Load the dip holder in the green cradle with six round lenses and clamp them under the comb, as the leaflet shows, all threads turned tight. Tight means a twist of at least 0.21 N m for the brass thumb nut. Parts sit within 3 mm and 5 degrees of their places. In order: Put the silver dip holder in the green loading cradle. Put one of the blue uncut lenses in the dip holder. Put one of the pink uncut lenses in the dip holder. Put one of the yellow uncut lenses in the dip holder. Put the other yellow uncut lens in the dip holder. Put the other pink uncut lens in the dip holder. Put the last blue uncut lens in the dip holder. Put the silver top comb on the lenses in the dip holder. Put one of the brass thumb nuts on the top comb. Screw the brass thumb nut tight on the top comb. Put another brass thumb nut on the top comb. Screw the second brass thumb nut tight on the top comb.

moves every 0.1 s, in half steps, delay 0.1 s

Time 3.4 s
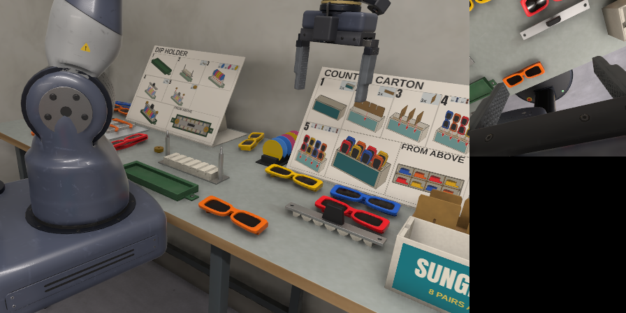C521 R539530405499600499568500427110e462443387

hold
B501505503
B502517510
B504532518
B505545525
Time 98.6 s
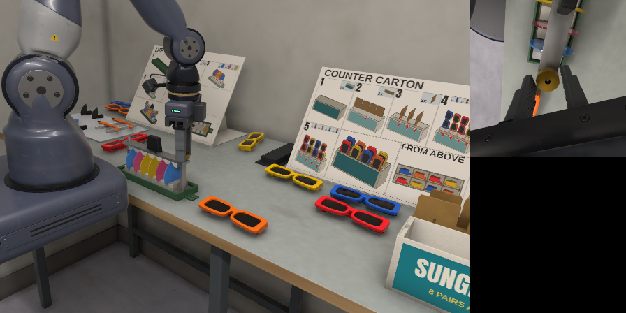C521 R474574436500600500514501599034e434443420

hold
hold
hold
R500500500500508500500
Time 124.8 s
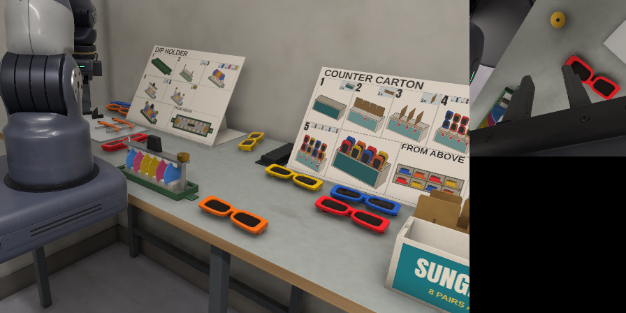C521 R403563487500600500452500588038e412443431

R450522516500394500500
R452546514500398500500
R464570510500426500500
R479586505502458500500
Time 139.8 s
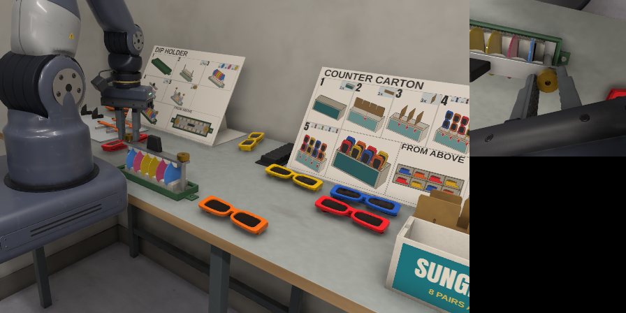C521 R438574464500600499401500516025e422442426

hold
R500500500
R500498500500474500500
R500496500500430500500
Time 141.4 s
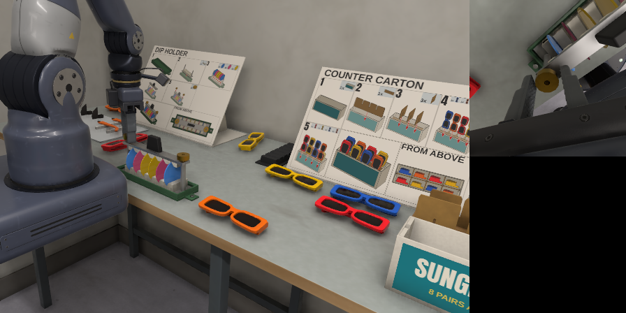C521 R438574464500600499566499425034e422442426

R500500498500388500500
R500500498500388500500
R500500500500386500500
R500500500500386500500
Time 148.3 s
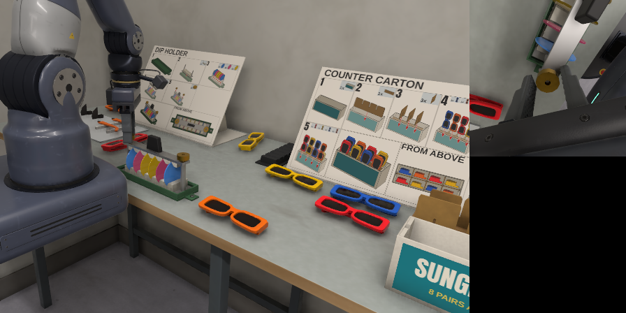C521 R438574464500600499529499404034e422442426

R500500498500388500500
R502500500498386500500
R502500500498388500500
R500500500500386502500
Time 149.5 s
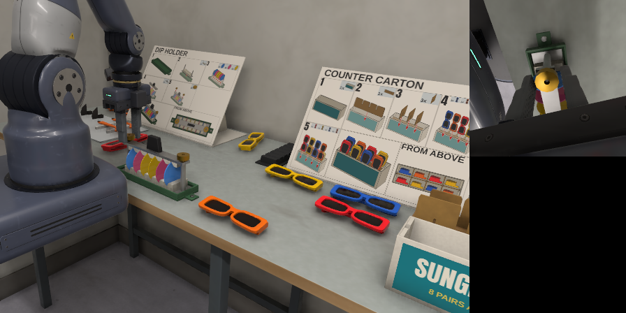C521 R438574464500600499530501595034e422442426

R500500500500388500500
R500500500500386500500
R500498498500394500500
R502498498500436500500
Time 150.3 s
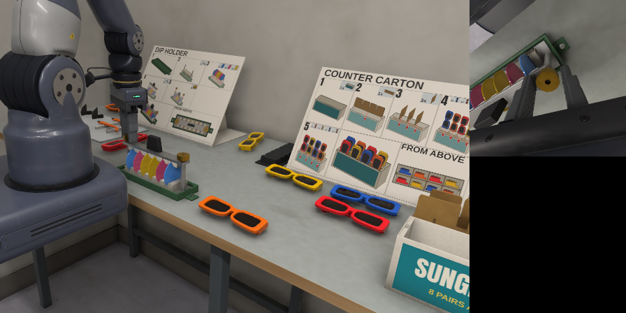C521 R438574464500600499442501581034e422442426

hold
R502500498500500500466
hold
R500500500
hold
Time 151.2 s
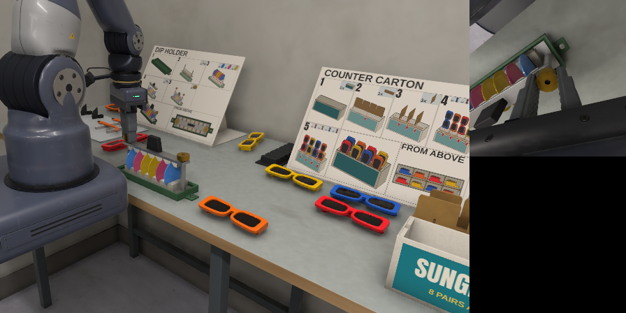C521 R438574464500600499448501585025e422442426

R500500498500602500500
R500500498500610500500
R500500498500612500500
R502500498500614500500
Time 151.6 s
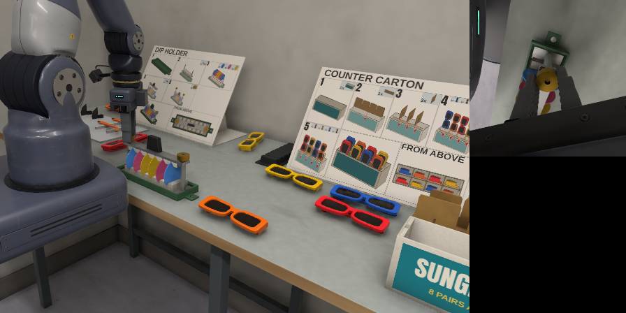C521 R438575464500600499524501597025e422442426

R502500500500612500500
R502500500500614498500
R502500500500614498500
R502500500500612500500
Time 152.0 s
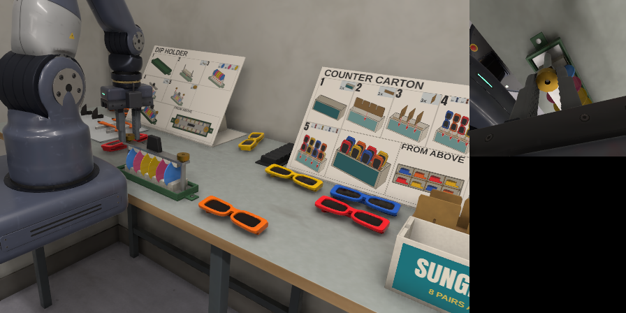C521 R438575464500600499589501545025e422442427

R502500500500612498500
R502500500500612498500
R502500500500612498500
R502500500500612498500
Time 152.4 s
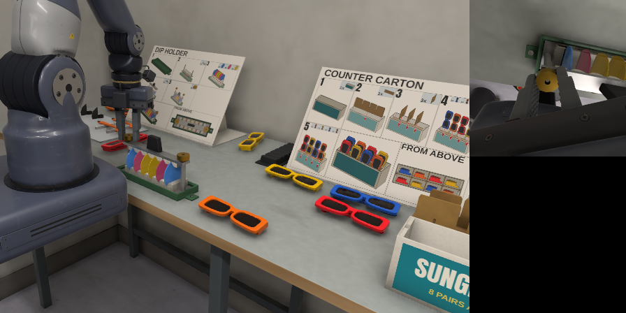C521 R438575464500600499593500463025e422442427

R502500500500610498500
R502500498500614498500
R502500498500614498500
R502500498500614498500
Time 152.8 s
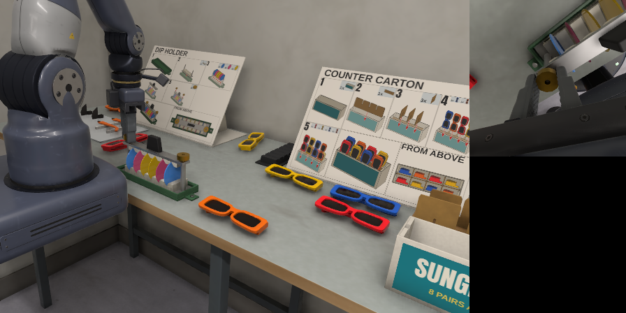C521 R438575464499600499535499406025e422442427

R502500498500612498500
R502500498500612498500
R502500498498614498500
R502500498498612498500
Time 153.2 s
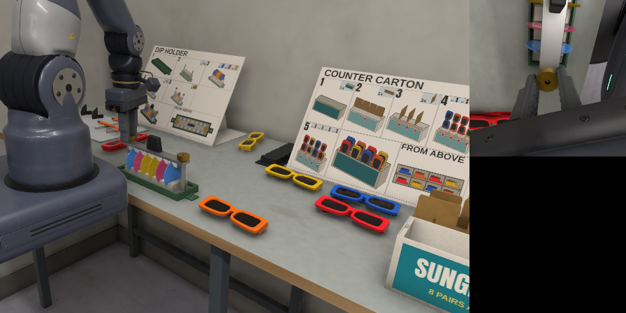C521 R438575464500600499453499412025e422442427

R502500498500612498500
R502500498500612500500
R502500496500614500500
R502500496500612500500
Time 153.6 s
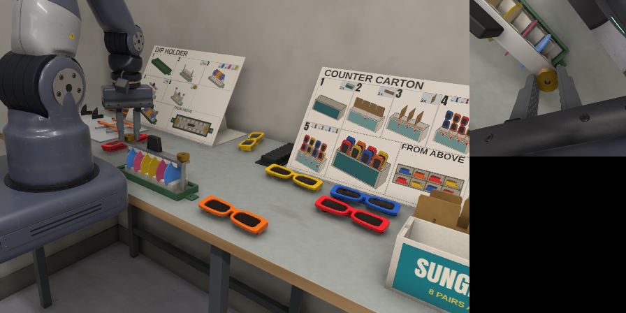C521 R438575464500600499403500476025e422442427

R502500496500588500500
R502500498500542500500
hold
hold
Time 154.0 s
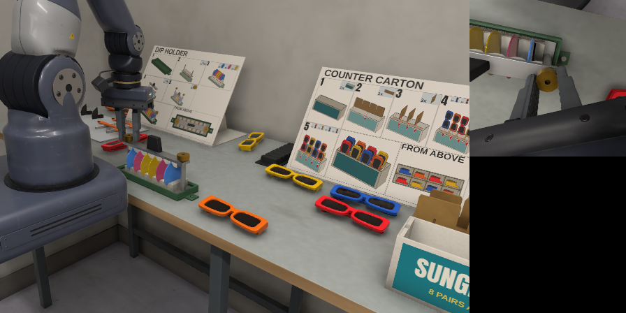C521 R438575464500600499401500517025e422442427

R502500498500500500510
R502500496500500500509
hold
R500500500
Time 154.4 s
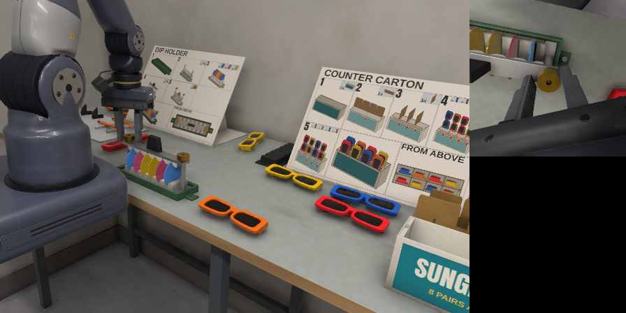C521 R438575464500600499401500517034e422442427

R500500500500492500500
R500500500500452500500
R500500498500410500500
R500500498500390500500
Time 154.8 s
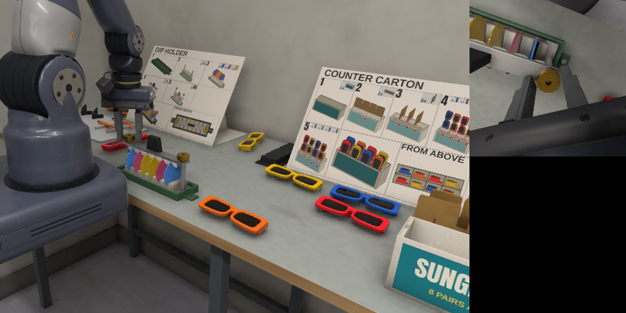C521 R438575464500600499401500483034e423442427

R500498500500386500500
R500498500500386500500
R500500500500386500500
R502500498500388500500
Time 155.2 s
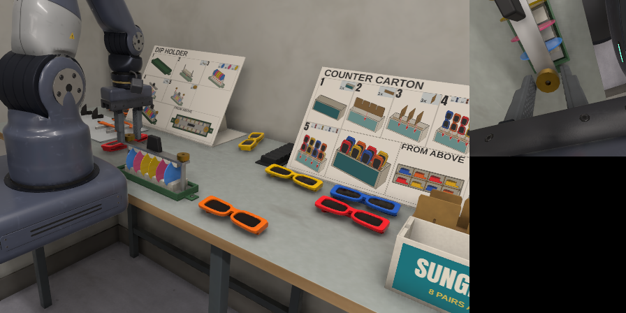C521 R438575464500600499448499414034e422442427

R502500498500390500500
R500500498500386500500
R500500500500388500500
R500500500500386500500
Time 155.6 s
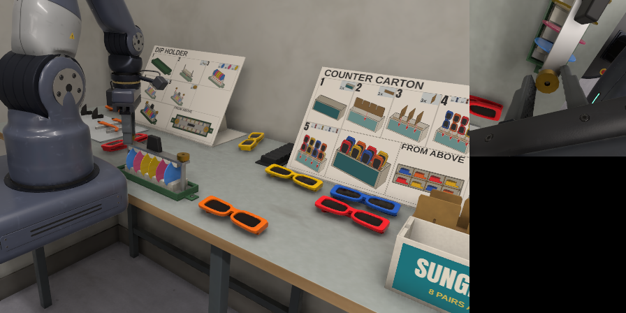C521 R438575464500600499529499404034e422442427

R500498500498386500500
R500498498498388500500
R502500498500388500500
R502500498500386502500
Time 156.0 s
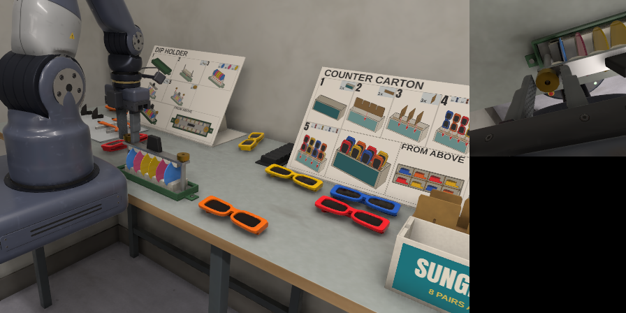C521 R438575464500600499591499459034e422442427

R500500500500388500500
R500500500500386500500
R500500498500386500500
R500500500500386500500
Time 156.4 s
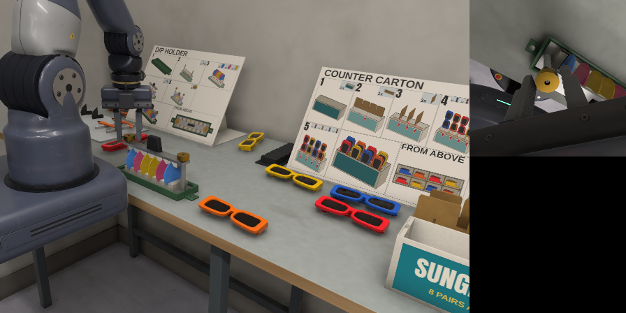C521 R438575464500600499592500540034e422442427

R500500500500388500500
R502498498500388500500
R502498498500388500500
R500500500500388500500
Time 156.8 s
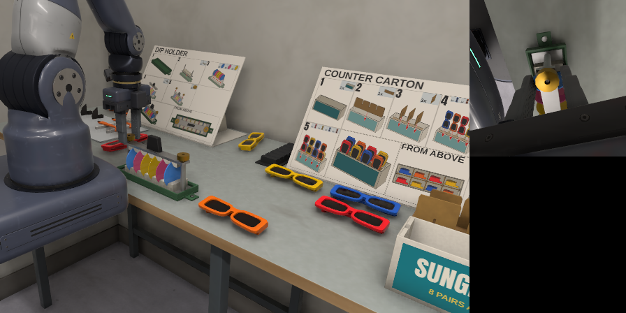C521 R438575464500600499531501595034e422442427

R500500500500388500500
R500500498500388500500
R500500498500396500500
R500500500500432500500
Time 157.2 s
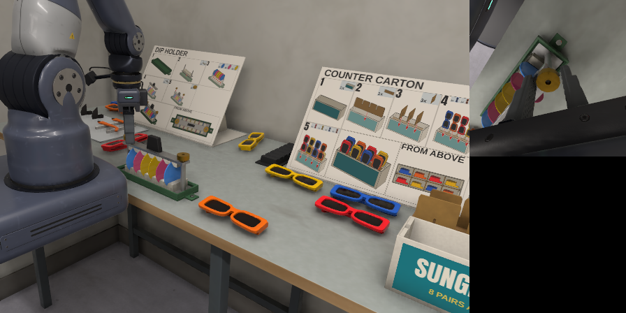C521 R438575464500600499451501587034e422442427

hold
hold
R500498498500500500500
hold
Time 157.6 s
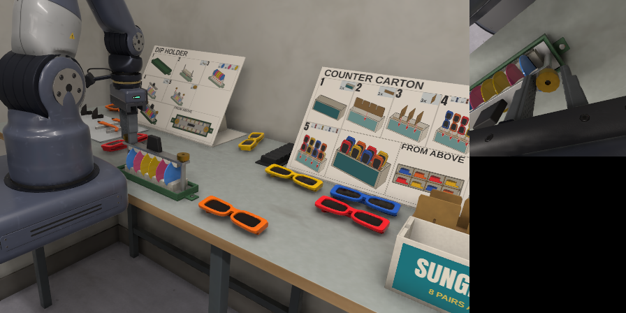C521 R438575464500600499442501581034e422442427

R502500498500500500466
hold
R500500500
hold
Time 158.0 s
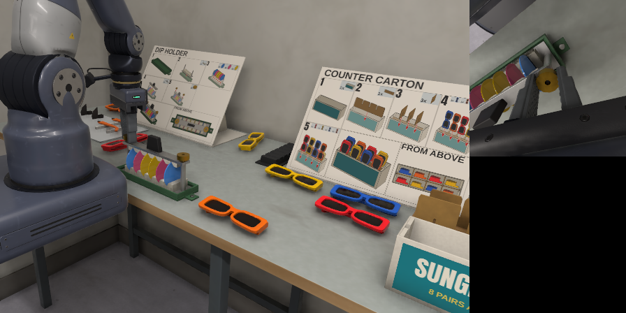C521 R438575464500600499442501581025e422442427

R502500498500508500500
R502500498500548500500
R502500498500588500500
R502500498500608500500
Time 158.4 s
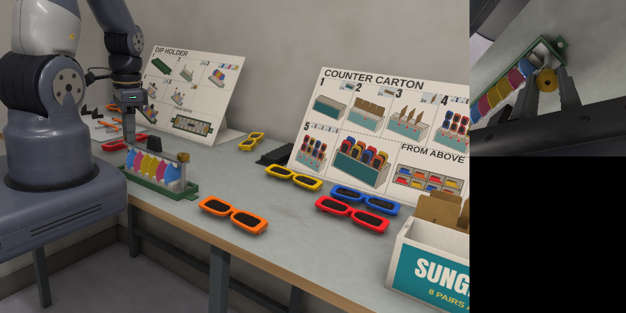C521 R438575464500600499472501596025e422442427

R502500498500614500500
R502500498500614500500
R502500498500612500500
R502500498500616500500
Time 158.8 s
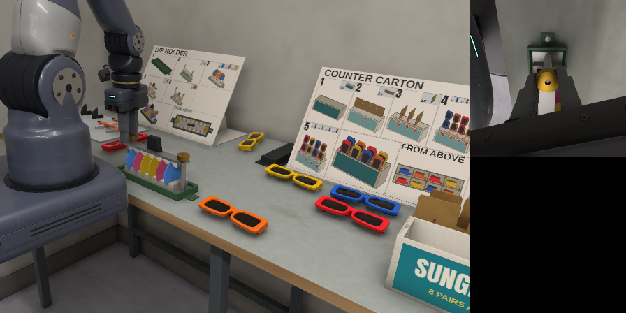C521 R438575464500600499553501585025e422442427

R502500498500616500500
R502500498500612500500
R502500498500614500500
R502500498500614500500
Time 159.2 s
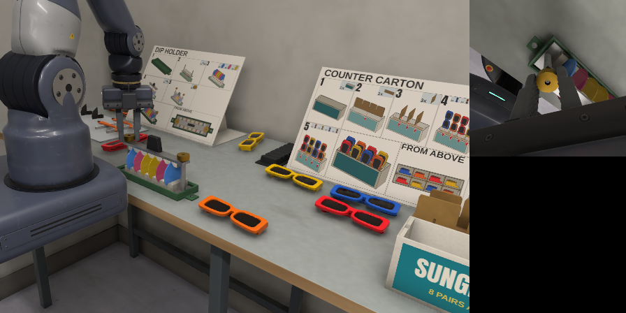C521 R438575464500600499599500516025e422442427

R502500498500612500500
R502500498500612500500
R502500498500614500500
R502500498500614500500
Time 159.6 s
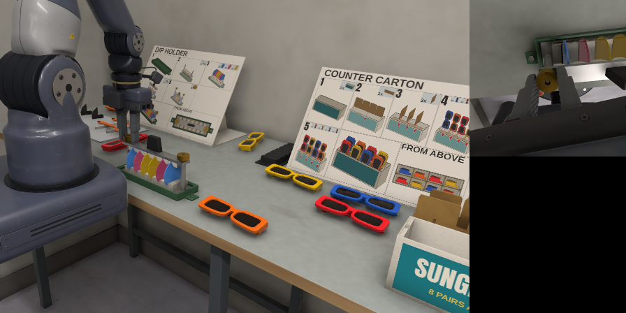C521 R438575464500600499578500438025e422442427

R502500498500616500500
R502500498500614500500
R502500498500614500500
R502500498500612500500
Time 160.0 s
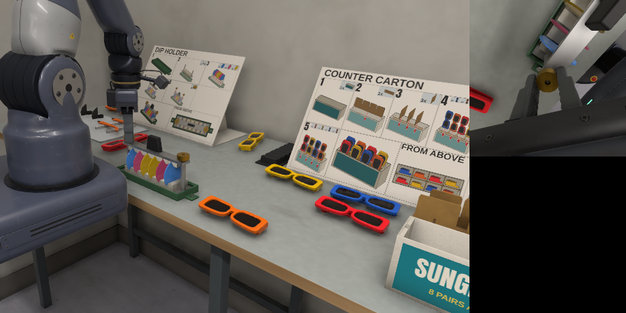C521 R438575464500600499504499400025e422442427

R502500498500612500500
R502500498500612500500
R502500498500612500500
R502500498500616500500
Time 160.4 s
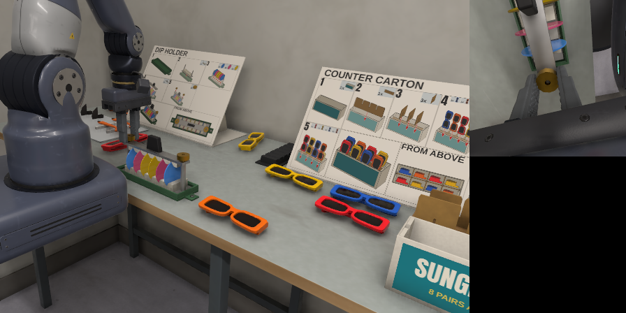C521 R438575464500600499428499430025e423442427

R502500498500614500500
R502500498500612500500
R502500498500606500500
R502500498500566500500
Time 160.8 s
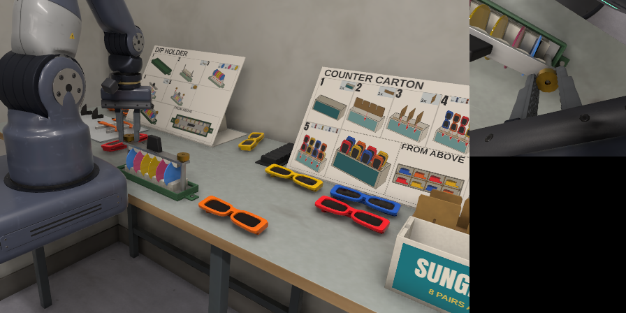C521 R438575464500600499400500505025e423442427

R502500498500526500500
hold
hold
R502500498500502500510
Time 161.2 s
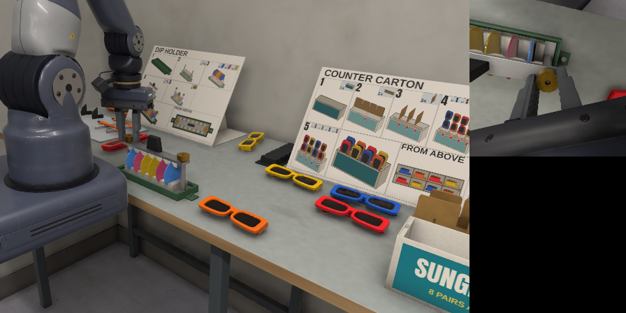C521 R438575464500600499401500516025e423442427

R502500498500502500509
hold
hold
R500500498500492500500
R500500498500450500500
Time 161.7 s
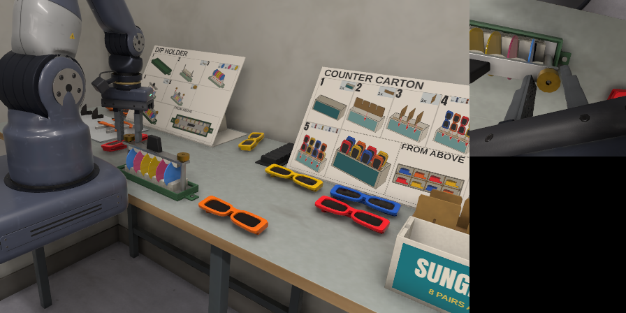C521 R438575464500600499401500516034e423442427

R500500500500408500500
R500500500500388500500
R500500500500384500500
R500500498500382500500
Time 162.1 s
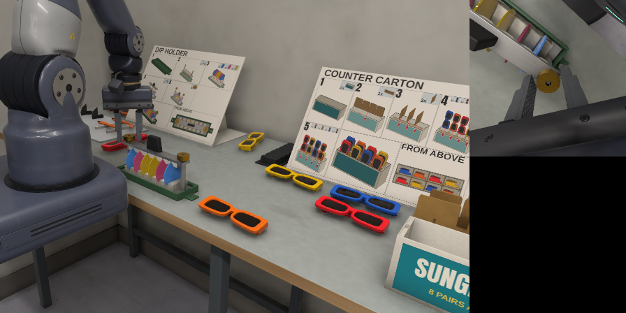C521 R438575464500600499413500452034e423442427

R502500498500382500500
R502498500500384500500
R500498500500382500500
R500500500500382500500
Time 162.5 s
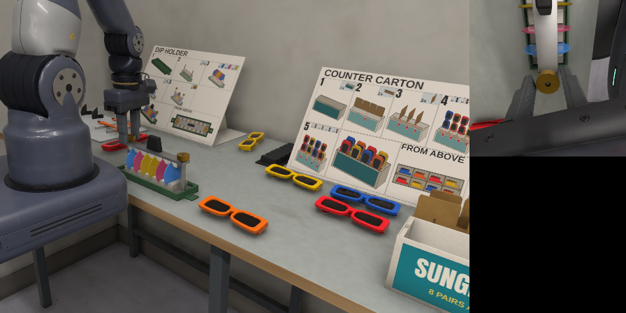C521 R438575464500600499482499402034e423442427

R500500498500384500500
R500500498500384500500
R502500498498384500500
R502500500498382500500
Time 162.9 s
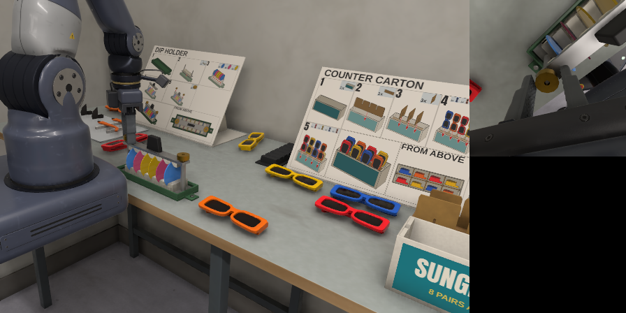C521 R438575464500600499563499423034e423442427

R500500500500384500500
R500500500500384500500
R500500498500384500500
R500500498500384500500
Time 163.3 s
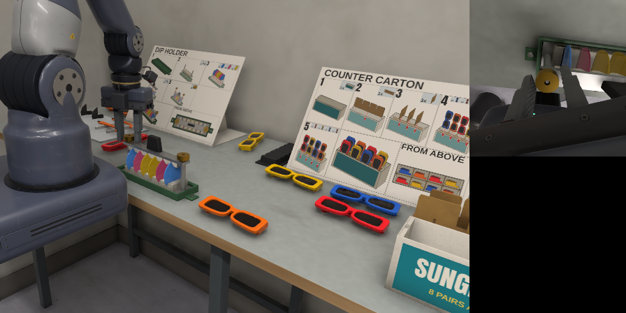C521 R438575464500600499600499499034e423442427

R500500500500392500500
R502500500500432500500
hold
hold
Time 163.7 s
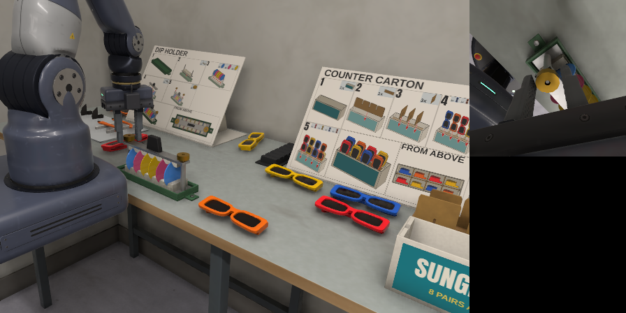C521 R438575464500600499581500558034e423442427

hold
R500498500500500500466
hold
hold
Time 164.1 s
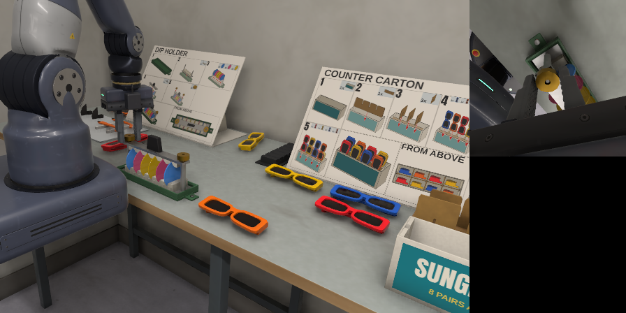C521 R438575464500600499581500558025e422442427

hold
R502500500500526500500
R502500500500568500500
R500500500500598500500
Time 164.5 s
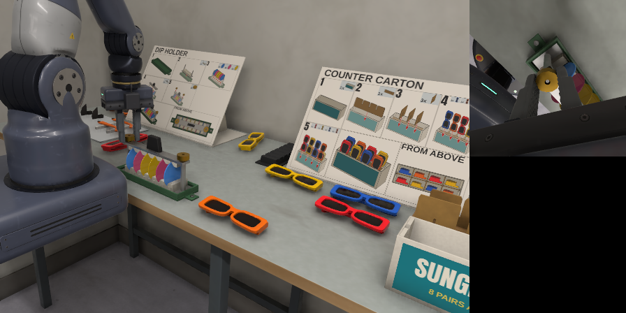C521 R438575464500600499592500538025e423442427

R502500500500610500500
R502500500500610500500
R502500500500612500500
R502500500500610500500
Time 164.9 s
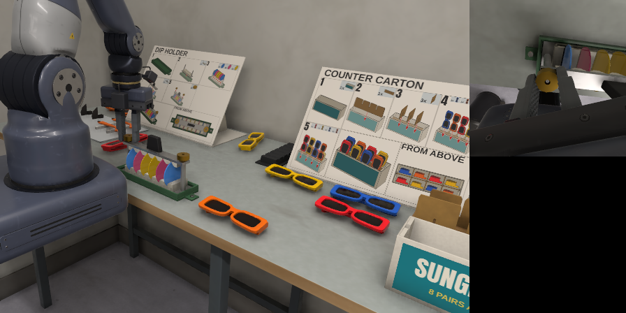C521 R438575464500600499591499459025e423442427

R502500500500612500500
R502500498500612498500
R502500498500610498500
R504500499500610500500
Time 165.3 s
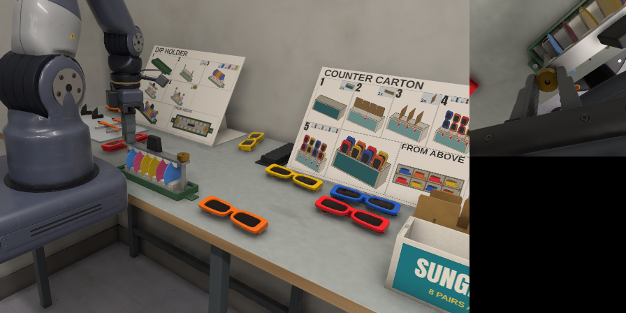C521 R438575464500600499531499405025e423442427

R504500499500610500500
R504500499500610498500
R504500499500610498500
R504500499500610498500
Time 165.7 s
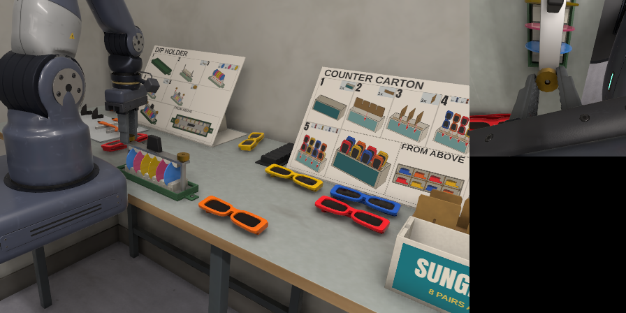C521 R438575464500600499451499413025e423442427

R502500498500610498500
R502500496500586500500
R502500496500542500500
R502500496500516500500
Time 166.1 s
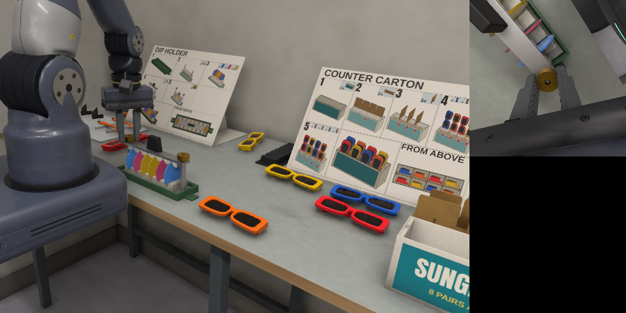C521 R438575464500600499412499453025e423442427

hold
hold
R502500498500502500513
hold
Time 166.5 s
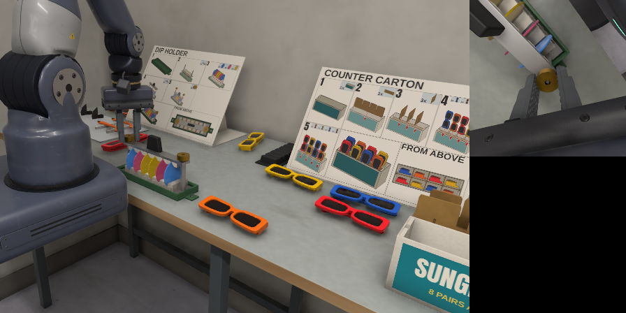C521 R438575464500600499411500454025e423442427

hold
hold
R500494498500502500504
R500480498
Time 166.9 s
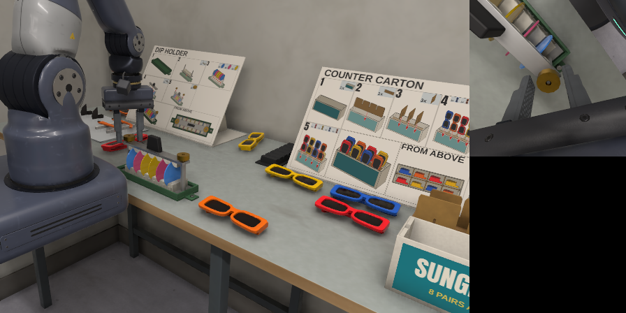C521 R438575464500600499410499455042e422442427

R500458498500500500512
R500434498
R500420498500500500515
R500416498
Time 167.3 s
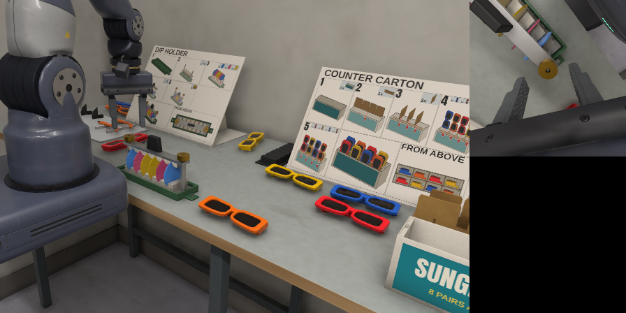C521 R438562464500600499410500456063e416441412

R500430498500500500507
R500448500
R500472500
R500490500
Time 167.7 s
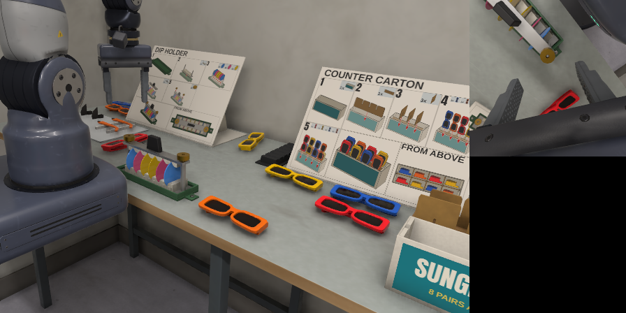C521 R438551464500600499410500456070e412441402

R502498500
hold
hold
hold
